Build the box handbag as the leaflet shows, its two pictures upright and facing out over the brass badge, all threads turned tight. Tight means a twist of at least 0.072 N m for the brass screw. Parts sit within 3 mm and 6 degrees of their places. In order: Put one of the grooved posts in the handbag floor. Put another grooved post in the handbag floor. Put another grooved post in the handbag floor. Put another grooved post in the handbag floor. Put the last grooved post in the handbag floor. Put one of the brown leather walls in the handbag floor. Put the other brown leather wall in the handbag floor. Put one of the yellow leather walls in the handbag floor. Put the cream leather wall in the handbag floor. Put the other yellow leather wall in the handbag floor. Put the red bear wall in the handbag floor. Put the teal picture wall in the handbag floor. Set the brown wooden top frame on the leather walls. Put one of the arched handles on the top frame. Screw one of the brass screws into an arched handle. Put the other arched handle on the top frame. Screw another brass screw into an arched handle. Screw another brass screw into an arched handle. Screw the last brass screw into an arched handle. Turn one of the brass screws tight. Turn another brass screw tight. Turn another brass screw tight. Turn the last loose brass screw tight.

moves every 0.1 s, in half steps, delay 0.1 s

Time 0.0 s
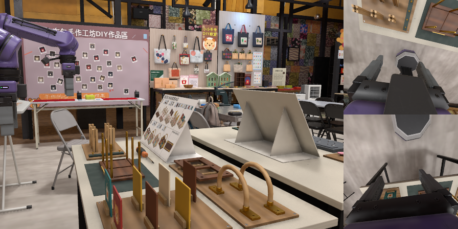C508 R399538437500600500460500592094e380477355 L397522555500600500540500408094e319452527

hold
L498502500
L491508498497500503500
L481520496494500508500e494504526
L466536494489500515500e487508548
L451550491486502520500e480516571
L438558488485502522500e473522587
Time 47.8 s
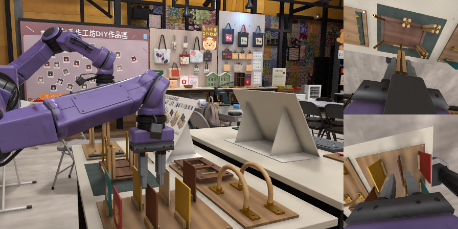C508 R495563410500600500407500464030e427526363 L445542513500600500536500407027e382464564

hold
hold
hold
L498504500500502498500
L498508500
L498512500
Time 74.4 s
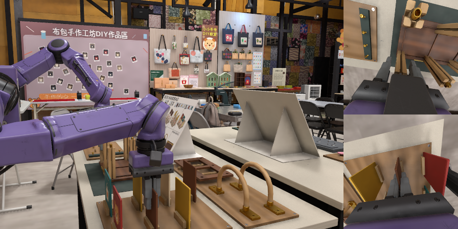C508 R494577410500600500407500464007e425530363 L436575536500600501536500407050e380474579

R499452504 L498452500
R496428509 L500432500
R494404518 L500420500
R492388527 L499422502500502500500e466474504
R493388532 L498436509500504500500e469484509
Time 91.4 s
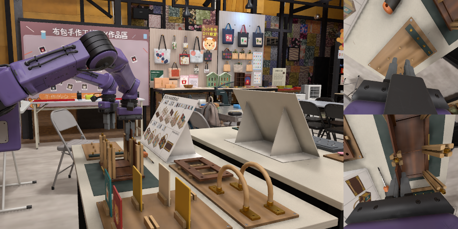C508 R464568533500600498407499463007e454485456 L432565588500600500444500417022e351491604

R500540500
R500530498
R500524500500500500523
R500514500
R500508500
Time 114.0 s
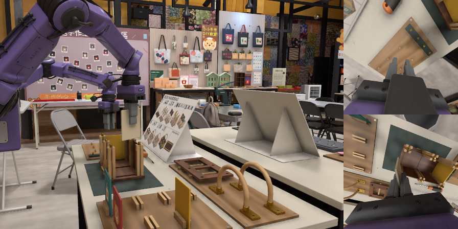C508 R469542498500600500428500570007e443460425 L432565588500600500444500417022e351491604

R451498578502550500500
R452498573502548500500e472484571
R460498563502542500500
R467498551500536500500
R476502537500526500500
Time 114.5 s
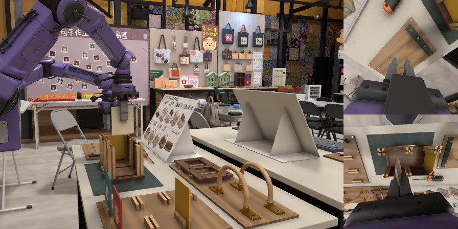C508 R460541513500600500455500589007e437456439 L432565588500600500444500417022e351491604

R484508527500518500500
R490514517
R494516510
R497514505
hold
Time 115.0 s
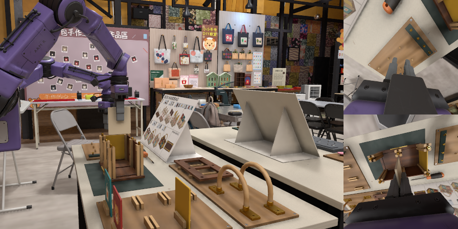C508 R457543518500600500464500593007e435456443 L432565588500600500444500417022e351491604

hold
hold
hold
R500502498
R500506498500500502500
R500512498
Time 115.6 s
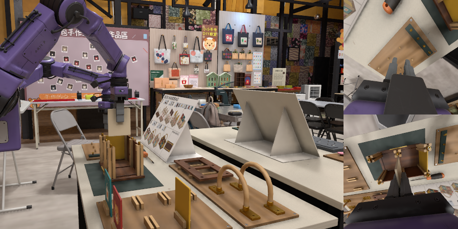C508 R457544518500600500464500593007e436456444 L432565588500600500444500417022e351491604

R500514498
R500516500
R500514500
R500516500
R500514500
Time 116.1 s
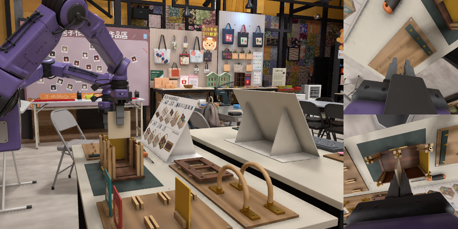C508 R457547518499600500464500593007e436457444 L432565588500600500444500417022e351491604

R500516498
R500516498
R500516498
R500512500
hold
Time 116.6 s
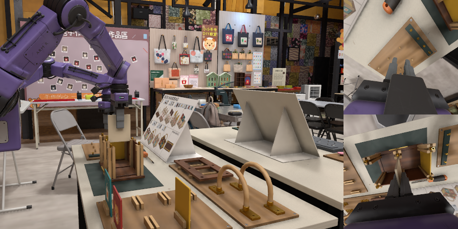C508 R457550517500600500464500593007e437458445 L432565588500600500444500417022e351491604

hold
hold
R500508500
R500520500
R500542500e514516509
R500560500
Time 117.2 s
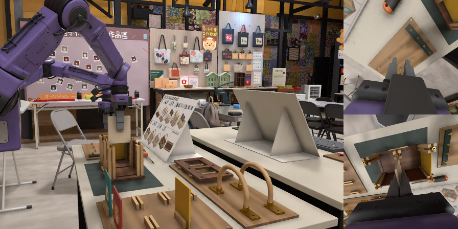C508 R457552517499600500464500593007e438459446 L432564588500600500444500417022e351491604

R500576500
R500582500
R498578500
R498566499
R500552498
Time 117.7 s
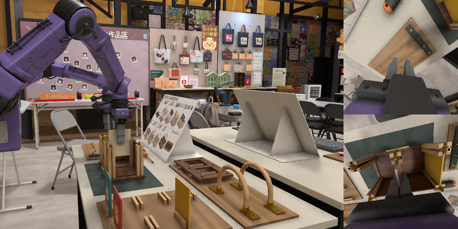C508 R457567518499600500464500593007e441464452 L432565588500600500444500417022e351491604

R500540498
R500530500
R500524500502500500523
hold
hold
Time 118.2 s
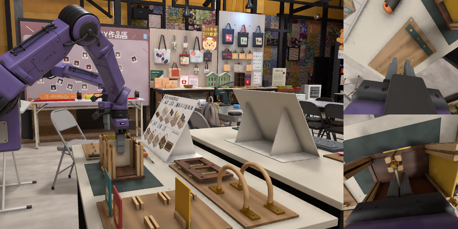C508 R457575518500600500464500593022e442467454 L432565588500600500444500417022e351491604

hold
R500500500
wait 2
R500490500
R500476500e503494487
R500450500
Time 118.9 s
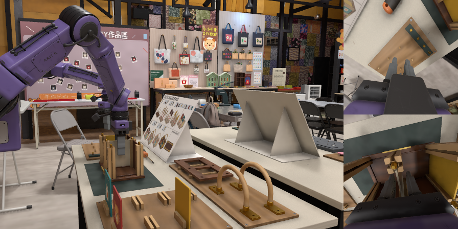C508 R457574518500600501464499593030e442466454 L432565588500600500444500417022e351491604

R500432500
R500424498
R501428496
R505446488498494500500
R511464479499490502500
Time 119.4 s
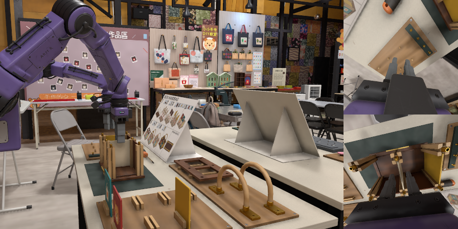C508 R457561517500600501463499593030e440461448 L432565588500600500444500417022e351491604

R516478472499486502500
R519486467500486500500
R525486457500480500500
R532484443500476500500e518502438
R539482431500472500500e521504425
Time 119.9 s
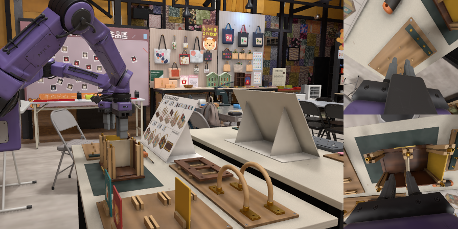C508 R461557510499600500453499588030e442460440 L432565588500600500444500417022e351491604

R542486426500472500500e518506422
R539490433500474500500e515508433
R533494441500476500500e511510444
R532498443498472499500e513512443
R536500434498466499500
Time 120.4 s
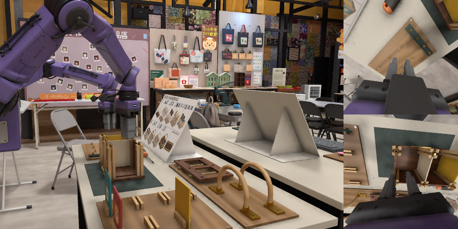C508 R469555497499600501437499578030e445462426 L432564588500600500444500417022e351491604

R548504417498458499500
R558506400500454500500
R562508390500450500500e512544394
R563508386500450500500e507550391
R565506384500448500500e501554395
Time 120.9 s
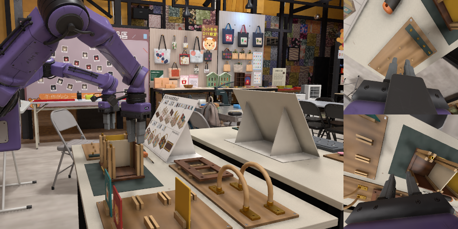C508 R479556478499600501417499555030e447469407 L432565588500600500444500417022e351491604

R565506384498448499500e495554402
R565506384498448499500e492558407
R565508384498448499500
R567506385500448500500
R567508383500448500500
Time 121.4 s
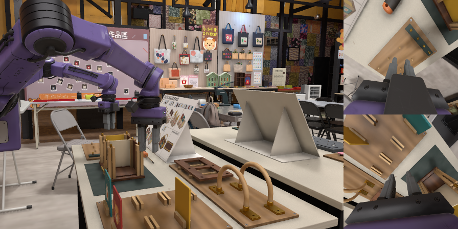C508 R492557455500600501402500522030e446480389 L432564588500600500444500417022e351491604

R567506383500450498500
R565508384498450499500e483562445
R564506388498450499500
R562506390498452499500
R557504402498456499500
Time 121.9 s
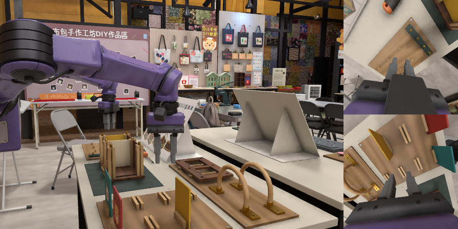C508 R504559433500600501401500487030e442492377 L432564588500600500444500417022e351491604

R550504416498462499500
R536502436498468499500
R528504452500474500500
R521508466500482500500
R516514473
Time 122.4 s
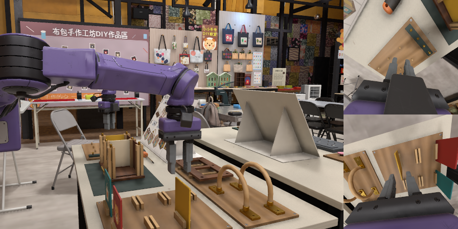C508 R512560420500600500406500466030e441496375 L432564588500600500444500417022e351491604

R510520481
R505520488
R503516495
R501508498
hold
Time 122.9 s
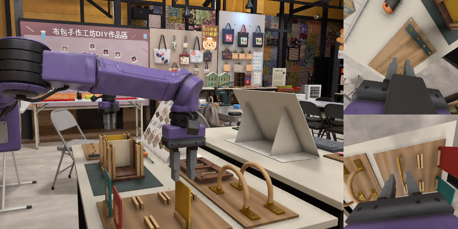C508 R513563417500600500407500464030e442497375 L432564588500600500444500417022e351491604

hold
R500500500
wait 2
R500508500
R498518500
R498538500
R496554501
R498562500
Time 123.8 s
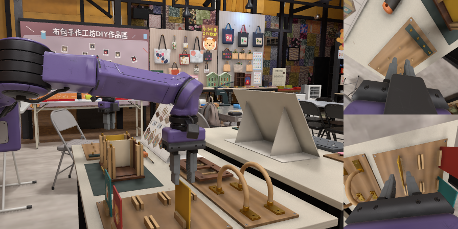C508 R513567417500600500407500465030e442498375 L432564588500600500444500417022e351491604

R498560500
R500546500500500498500
R500532500
R500518500
hold
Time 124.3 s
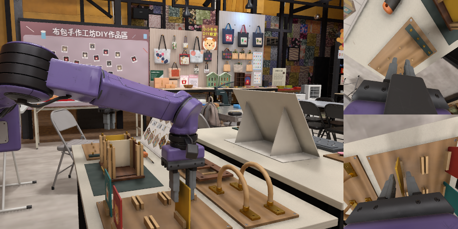C508 R513577417500600500407500464030e443500376 L432564588500600500444500417022e351491604

hold
R500500500500500500470
hold
hold
hold
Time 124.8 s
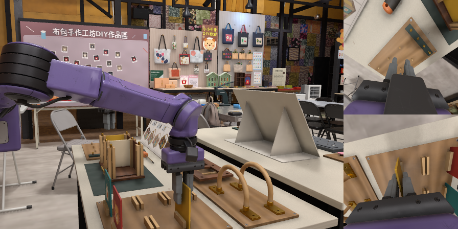C508 R513577417500600500407500464008e443500376 L432565588500600500444500417022e351491604

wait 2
R500490500
R498478500e494504493
R494462508
R489452515
R486456520500504500500
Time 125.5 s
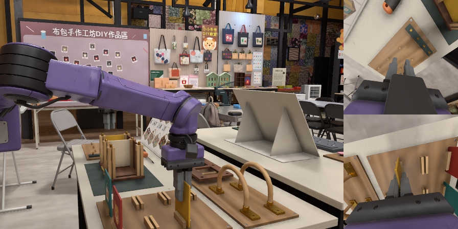C508 R513574418501600500407501464007e442500375 L432564588500600500444500417022e351491604

R485468522500510500500
R482476529500520500500
R477480541500530502500
R466476555500538502500
R457472570500544502500
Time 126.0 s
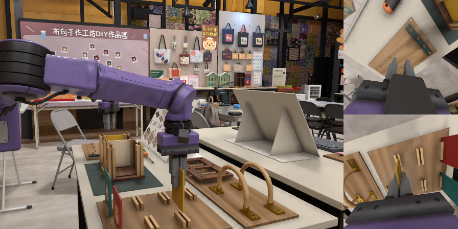C508 R509568423500600500403500475007e442497375 L432564588500600500444500417022e351491604

R451468580500548500500e504468516
R448468582500550500500
R446468585500550500500
R446468585502550500500
R446468585502550501500
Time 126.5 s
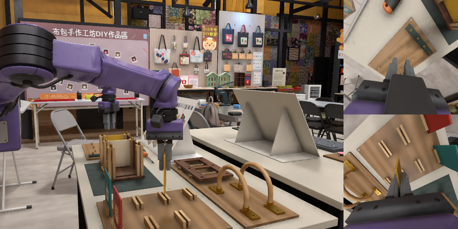C508 R500562439501600499400501508007e443489380 L432564588500600500444500417022e351491604

R446468585502550501500
R446468585500550502500e506442550
R446468585500550500500e505442554
R449466586500550500500
R449468586502550500500
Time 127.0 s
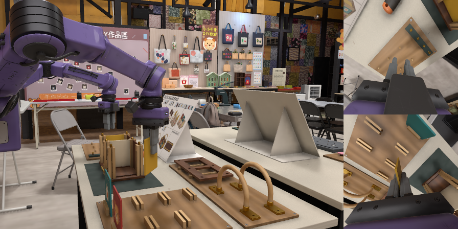C508 R489555456500600499409501541007e444477390 L432565588500600500444500417022e351491604

R449466586502550500500
R446468585502548501500
R446468585500550502500e490448568
R446468585500548502500
R448468584500550500500
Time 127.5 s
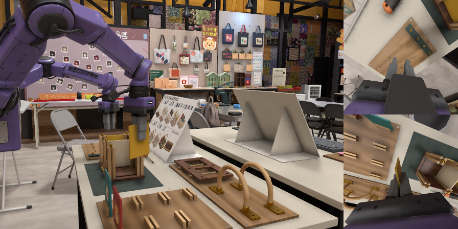C508 R479549473500600500428500570007e443465404 L432565588500600500444500417022e351491604

R450468584502548500500
R453470577502544500500
R457474568502540500500e479468559
R465480552500532500500
R476486539500528500500
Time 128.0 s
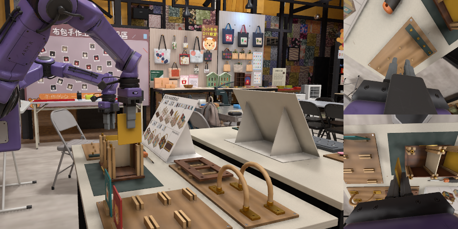C508 R470543489501600500453501588007e438457418 L432564588500600500444500417022e351491604

R482492529500520502500
R487500524502514501500
R490508517
R494514510
hold
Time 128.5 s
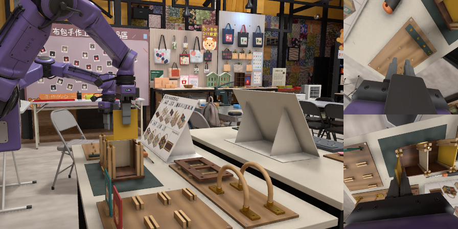C508 R466542494500600500464500593007e437455422 L432565588500600500444500417022e351491604

R498508500
hold
hold
R500500500
hold
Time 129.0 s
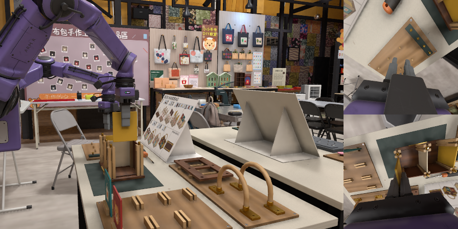C508 R466544494500600500464500593007e437456423 L432565588500600500444500417022e351491604

hold
R500502500
R500506498498500500500
R500510498
R500514498
R500514500
R500516500
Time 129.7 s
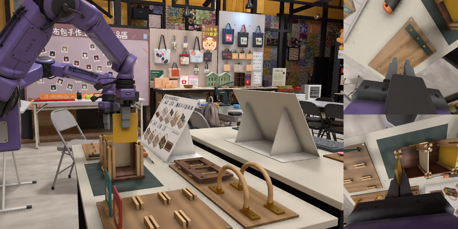C508 R466546494500600500464500593007e438456424 L432565588500600500444500417022e351491604

R500514500
R500516500
R500514500
R500514500
R500512500
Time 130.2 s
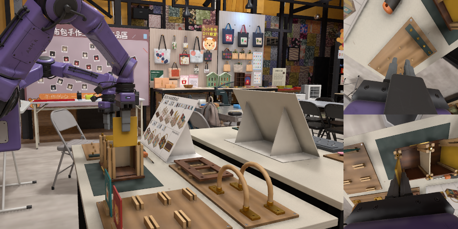C508 R466549494499600499464500593007e439457425 L432565588500600500444500417022e351491604

R500510500
hold
hold
hold
R500508498
R500518500
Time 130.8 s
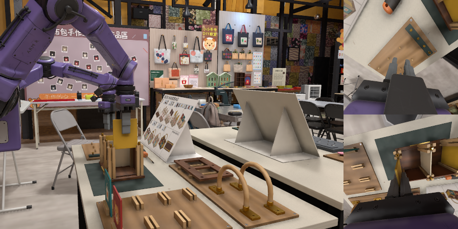C508 R466550494500600500464500593007e439457425 L432565588500600500444500417022e351491604

R500540500e519514510
R500560500e525520517
R500578500e528526522
R500584498
R500578500
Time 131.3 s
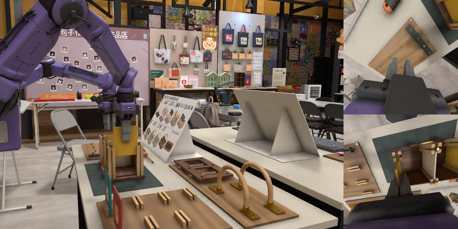C508 R466560494499600499464500593007e443461429 L432565588500600500444500417022e351491604

R500564500
R500550500
R500540498
R500530498
R498524500500500500523
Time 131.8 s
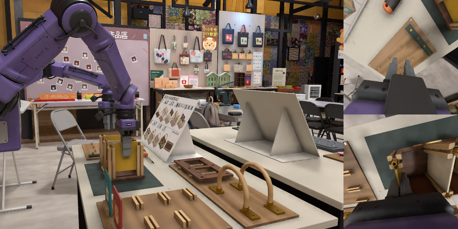C508 R466572494500600499464500593007e446464433 L432564588500600500444500417022e351491604

R500516500
R500508500
hold
hold
hold
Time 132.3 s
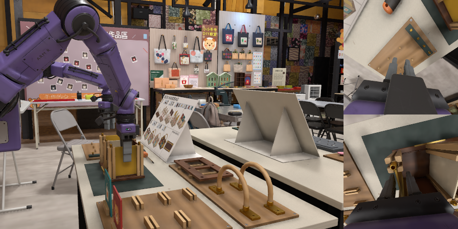C508 R466574494500600499464500593030e447465434 L432565588500600500444500417022e351491604

R500488500
R500476500
R500452500e490486476
R500434500
R500426498
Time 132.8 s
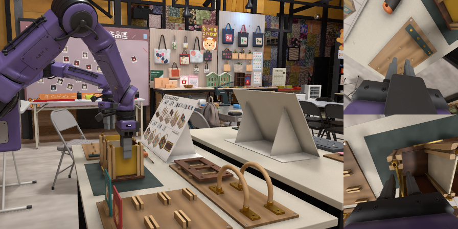C508 R466569494500600500464500593030e445463431 L432565588500600500444500417022e351491604

R500430492
R502444483500492502500
R503456470500486502500
R504466458500478500500
R506476447500478500500
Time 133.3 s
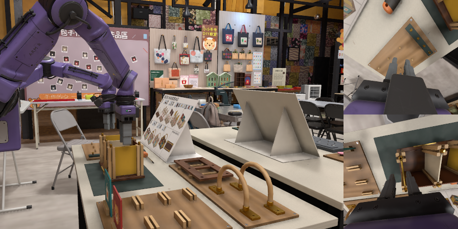C508 R467557490499600500458500591030e442459423 L432565588500600500444500417022e351491604

R504484450498478500500e499506443
R504492456498480500500
R506498455498476500500
R506500447500470500500
R510502430500462500500
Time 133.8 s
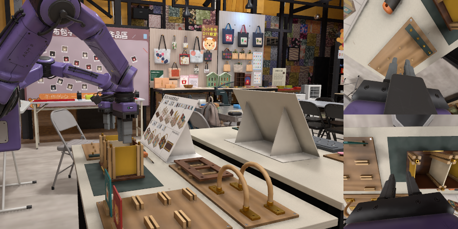C508 R468555481499600500444500583030e441461412 L432565588500600500444500417022e351491604

R510504413500456500500
R512504403500452500500e489542396
R510506397500450500500e484552389
R510506397498450500500e479562388
R511506399498450500500e474570391
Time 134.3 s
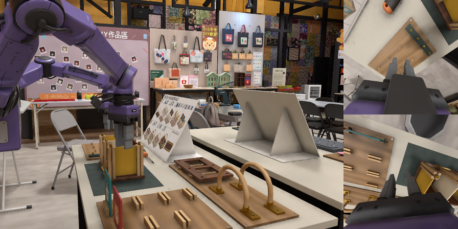C508 R470556462500600500421499561030e439469391 L432565588500600500444500417022e351491604

R510506405498454500500e475586395
R508506412498456500500e481624394
R509506416498458500500e486686392
R508506414498456500500
R513506410500454498500e472754437
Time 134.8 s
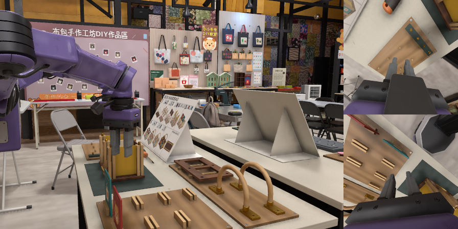C508 R471557445499600500406499534030e435498369 L432565588500600500444500417022e351491604

R514506404500452498500e457724467
R515508398498452499500e441668479
R513508392498452499500e432610483
R511508390496452499500e432568483
R511506392496452499500e434542481
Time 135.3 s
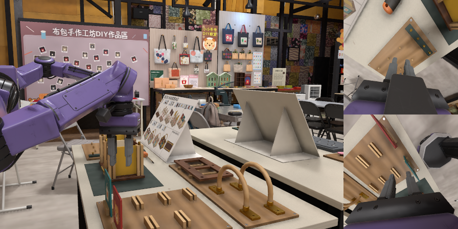C508 R474558426500600502400500501030e424532364 L432565588500600500444500417022e351491604

R512506396496452499500e440526483
R511504407498456499500e450516487
R510504422498462500500e458510487
R506502441498468500500e469500489
R504504458498474500500e478498493
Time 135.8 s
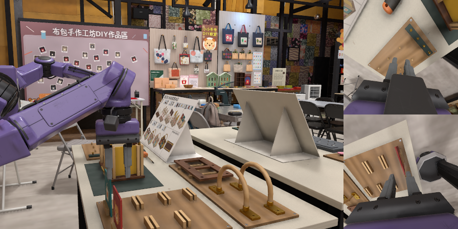C508 R476559408500600501404500472030e414537361 L432564588500600500444500417022e351491604

R505510468498482500500e482498494
R504516472e483508498
R501520479e485506497
R501518487500498500500e487506499
R501514496e491498496
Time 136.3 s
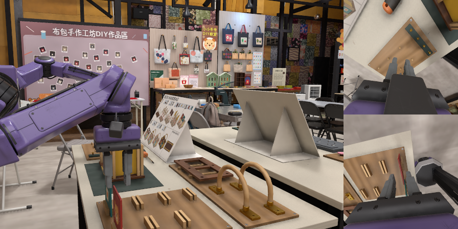C508 R476562403500600500407500464030e410538361 L432565588500600500444500417022e351491604

Re495494497
R500504500
hold
hold
R498508499
R498518499
